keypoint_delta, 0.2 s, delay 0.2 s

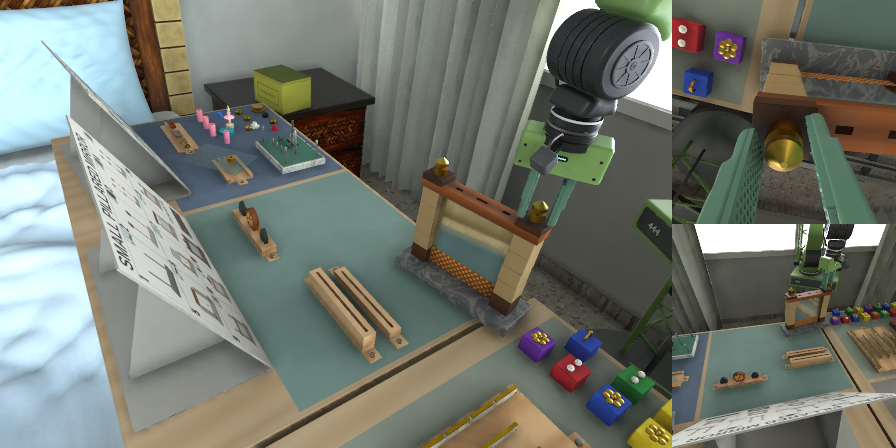R 320 373 541, -1 100 0, -89 -1 46, 32. Base. Camera 585, 3 59 81, 100 -4 0

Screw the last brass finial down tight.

R500500500505500533495500466 B500500500
